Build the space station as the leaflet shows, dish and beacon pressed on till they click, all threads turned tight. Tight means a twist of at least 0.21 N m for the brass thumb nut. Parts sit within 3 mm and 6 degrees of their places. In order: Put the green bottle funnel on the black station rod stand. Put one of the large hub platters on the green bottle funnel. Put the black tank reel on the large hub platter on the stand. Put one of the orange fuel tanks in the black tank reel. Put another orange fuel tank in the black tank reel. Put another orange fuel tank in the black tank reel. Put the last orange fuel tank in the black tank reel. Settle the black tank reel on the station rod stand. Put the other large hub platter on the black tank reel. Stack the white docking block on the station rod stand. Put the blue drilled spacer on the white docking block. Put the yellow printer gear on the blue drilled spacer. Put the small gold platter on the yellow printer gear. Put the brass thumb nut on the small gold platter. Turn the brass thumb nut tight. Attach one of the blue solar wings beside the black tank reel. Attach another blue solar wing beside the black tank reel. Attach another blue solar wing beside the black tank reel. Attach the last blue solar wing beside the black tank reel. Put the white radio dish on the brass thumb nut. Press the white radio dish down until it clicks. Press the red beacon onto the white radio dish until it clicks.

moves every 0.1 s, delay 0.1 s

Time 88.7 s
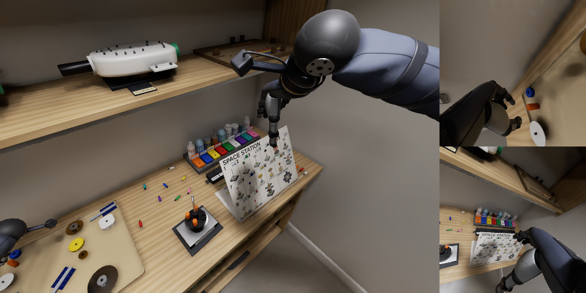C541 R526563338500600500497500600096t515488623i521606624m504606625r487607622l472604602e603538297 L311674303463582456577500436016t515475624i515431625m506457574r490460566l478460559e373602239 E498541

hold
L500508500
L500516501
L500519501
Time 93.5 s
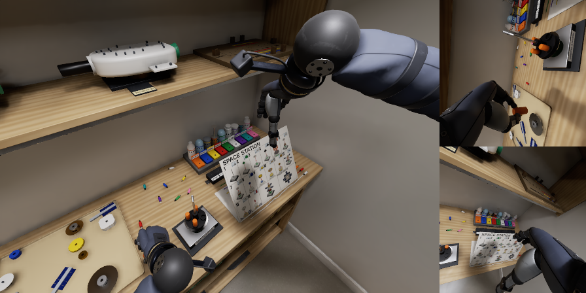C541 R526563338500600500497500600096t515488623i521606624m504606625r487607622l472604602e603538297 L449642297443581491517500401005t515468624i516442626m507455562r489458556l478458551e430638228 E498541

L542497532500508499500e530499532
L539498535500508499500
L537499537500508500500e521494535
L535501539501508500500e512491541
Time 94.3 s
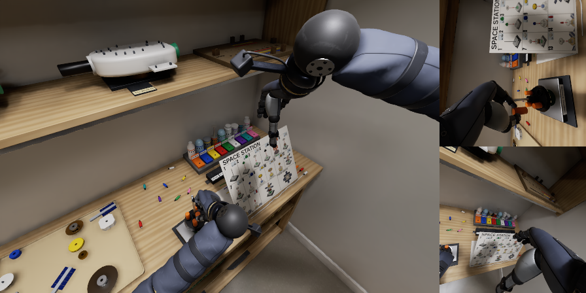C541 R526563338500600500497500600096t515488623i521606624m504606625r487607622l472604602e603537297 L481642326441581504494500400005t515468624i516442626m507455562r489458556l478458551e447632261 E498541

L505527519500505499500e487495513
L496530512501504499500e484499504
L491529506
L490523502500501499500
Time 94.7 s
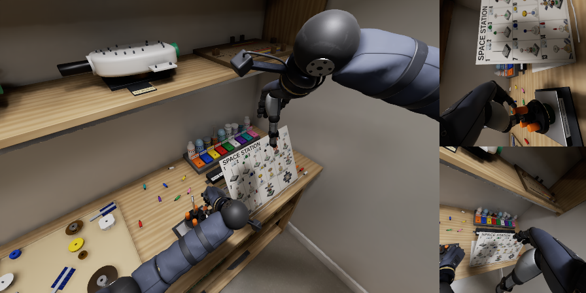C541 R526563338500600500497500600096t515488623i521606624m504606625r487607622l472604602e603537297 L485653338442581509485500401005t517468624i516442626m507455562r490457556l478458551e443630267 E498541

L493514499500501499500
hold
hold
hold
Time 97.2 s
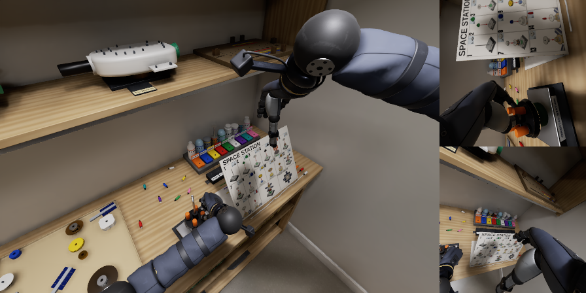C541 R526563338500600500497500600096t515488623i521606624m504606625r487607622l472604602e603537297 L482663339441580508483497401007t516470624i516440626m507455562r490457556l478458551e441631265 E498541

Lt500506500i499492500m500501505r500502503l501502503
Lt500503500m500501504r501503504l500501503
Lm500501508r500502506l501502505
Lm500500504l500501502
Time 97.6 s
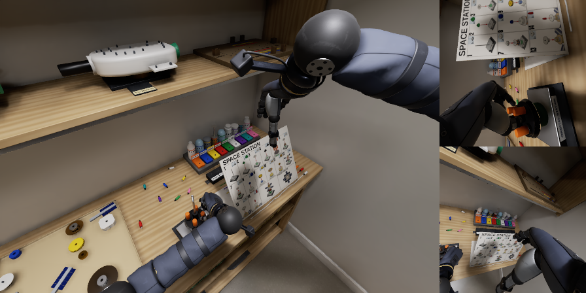C541 R526563338500600500497500600096t515488623i521606624m504606625r487607622l472604602e603537297 L482663339441580508483497401015t515475624i515433626m507456566r490459559l478459553e441631265 E498541

L500499500l500500502
L500492500i500501499m500500502r500500502l500500502
L500484500r500500502
L500482499m500500502r500500502
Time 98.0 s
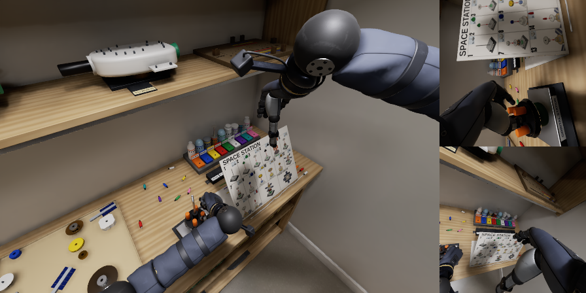C541 R526563338500600500497500600096t515488623i521606624m504606625r487607622l472604602e603538297 L482662339441580508483497401016t515475624i515431626m507456570r490460563l478460557e441631265 E498541

L500485499m500500502r500500502l501500501
L500491500m500500502r500500502l501500501
Lm500500502
Ll500501501
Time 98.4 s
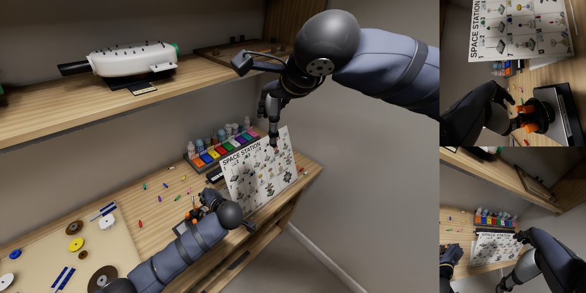C541 R526563338500600500497500600096t515488623i521606624m504606625r487607622l472604602e603538297 L483656339441580508483497401015t515475624i515432625m507457573r490460565l479460558e442630266 E498541

hold
L500499502500501499500t500503500i500497500
L500495511499503494500
L499491522498506489500
L497488530496509483500
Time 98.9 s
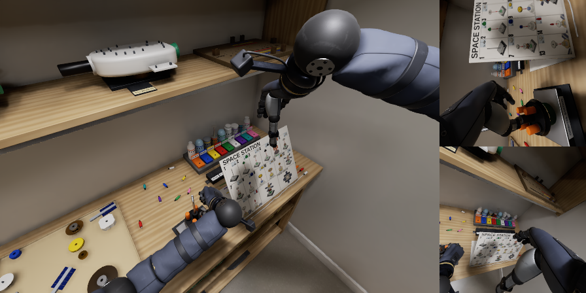C541 R526563338500600500497500600096t515488623i521606624m504606625r487607622l472604602e603538297 L483655341444582508481497402018t515477624i515430625m507457574r490460566l478461559e441630267 E498541

L492488534494512478500e476491514
L484490528493513475500e460487514
L477492517492513475500e455489506
L475495504490513476500e459494495
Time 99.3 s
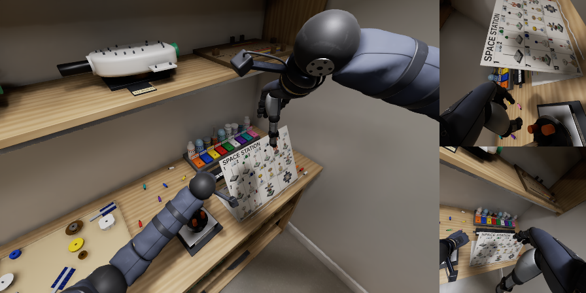C541 R526563338500600500497500600096t515488623i521606624m504606625r487607622l472604602e603537297 L480651353472596508465497406020t515478624i515429625m507457574r490460566l478461559e431626272 E498541

L477497493489513476500
L481499484488513477500
L486500478487513478500
L490503473486513479500
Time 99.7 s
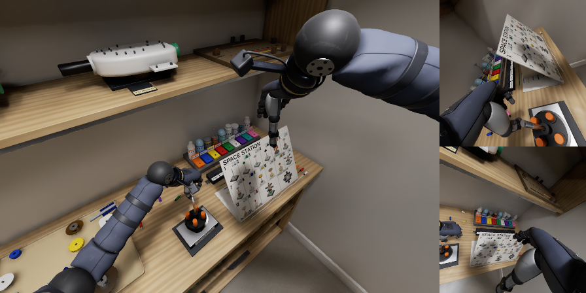C541 R526563338500600500496500600096t515488623i521606624m504606625r487607622l472604602e603538297 L472649351506600494447499415020t515478624i515429625m507457574r490460566l478461559e416624269 E498541

L495507472486512481500
L503510478489508486500
L510511486493505492500
L509507493
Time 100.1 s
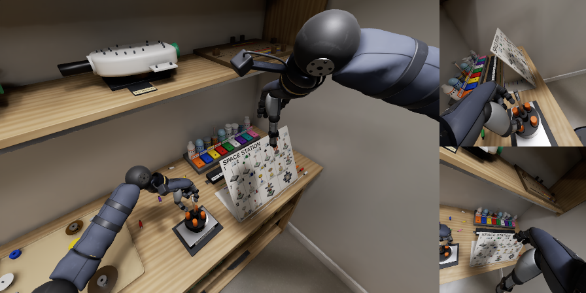C541 R526563338500600500497500600096t515488623i521606624m504606625r487607622l472604602e604538297 L471652340530592474434500425020t515478624i515429625m507457574r490460566l478461559e411625264 E498541

L504503498499501499500
hold
hold
hold
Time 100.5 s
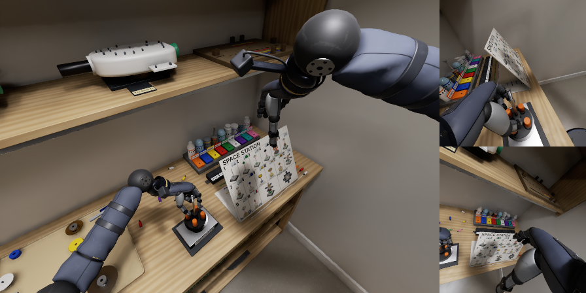C541 R526563338500600500497500600096t515488623i521606624m504606625r487607622l472604602e603537297 L473653338532590470432500427020t515478624i515429625m507457574r490460566l478461559e412625264 E498541

hold
hold
L500506500
L500513500
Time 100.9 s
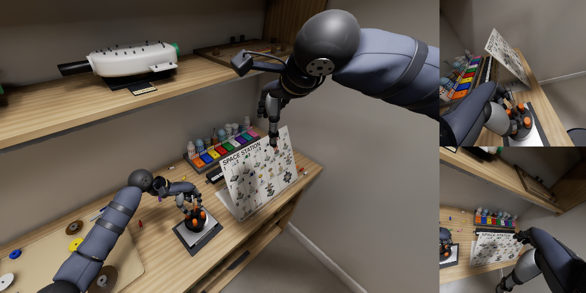C541 R526563338500600500497500600096t515488623i521606624m504606625r487607622l472604602e603537297 L473654338532590471432500427020t515478624i515429625m507457574r490460566l478461559e412625264 E498541

L500516500
L499514500
L500512500
L500511499
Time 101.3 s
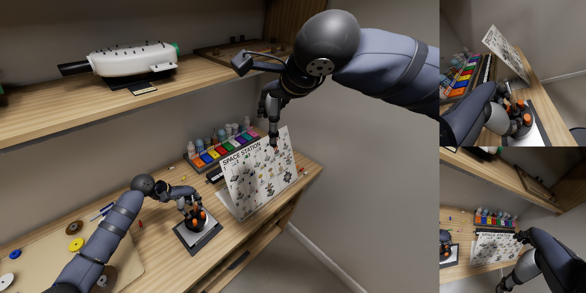C541 R526563338500600500497500600096t515488623i521606624m504606625r487607622l472604602e603537297 L473660338532590470432500427020t515478624i515429625m507457574r490460566l478461559e413626263 E498541

hold
L500502500
hold
hold
L500500500499499500500
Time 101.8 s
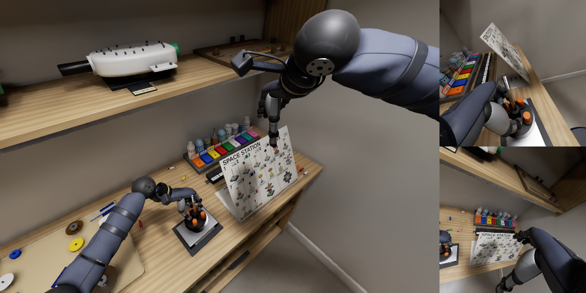C541 R526563338500600500497500600096t515488623i521606624m504606625r487607622l472604602e603537297 L473662338532590470432500427020t515478624i515429625m507457574r490460566l478461559e413627262 E498541

Lt500496500i500503500
L499499500t500495500i500504500
hold
Lt500496500i500504500
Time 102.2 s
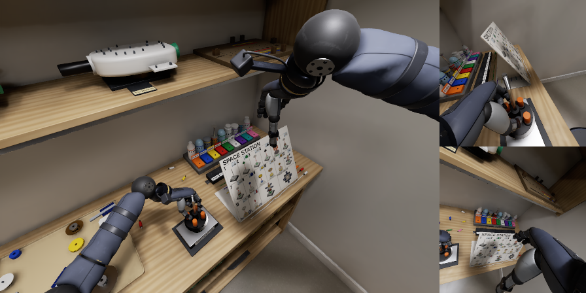C541 R526563338500600500497500600096t515488623i521606624m504606625r487607622l472604602e603538297 L473662338532590470432500426015t515474624i515432625m507457574r490460566l478461559e413627262 E498541

Lt500497500i500504500
Lt500497500
Lt500497500i500504500
Lt500497500i500499500
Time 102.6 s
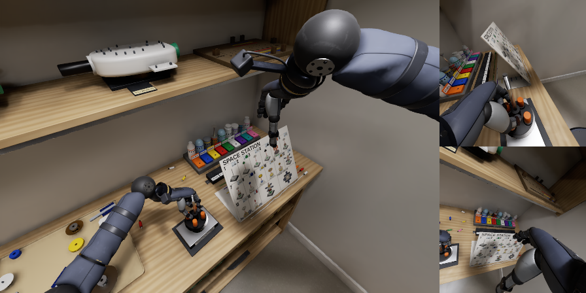C541 R526563338500600500497500600096t515488623i521606624m504606625r487607622l472604602e603538297 L473662338532590470432500426010t516471624i515435625m507457574r490460566l478461559e413627262 E498541

Lt500501500i499500500
Lt500497499i501504499r500500499
Lt500493498i501509498m500500497r500500497l501499498
Lt500496499i501505499
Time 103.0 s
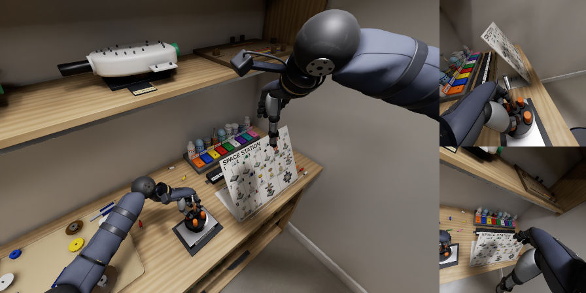C541 R526563338500600500497500600096t515488623i521606624m504606625r487607622l472604602e603538297 L473662338532590470432500426009t516470624i515435625m507457574r490460566l478461559e413627262 E498541

Lt500496499i500505499m500500497r500500497l501500497
Lm500500497r500500497l500500498
Lm500500497l500500498
Lm500500497r500499497l500499498
Lm500500497l500499498
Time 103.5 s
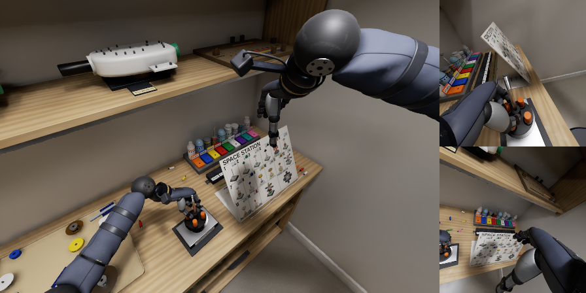C541 R526563338500600500497500600096t515488623i521606624m504606625r487607622l472604602e603537297 L473662338532590470432500426008t515469624i515436625m507456569r490460561l479460556e413627262 E498541

Lt501494499i501506498r500499498
L500500500500502500500m500499498r500499498l500499499
L500500500500503500500
L500500500500503500500t500495499
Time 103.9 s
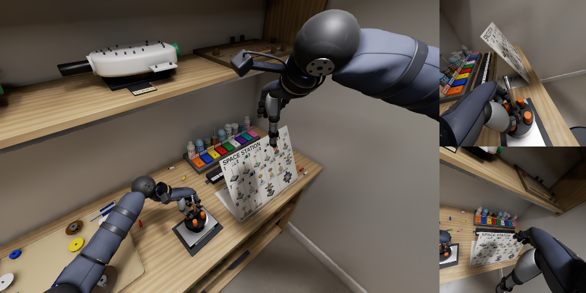C541 R526563338500600500497500600096t515488623i521606624m504606625r487607622l472604602e603538297 L473662338532590469431500427008t516469624i515436625m507456566r490458559l478459553e413626263 E498541

L501500500500503500500
L501500500500503500500
L500500500500503500500
L500500500500502500500
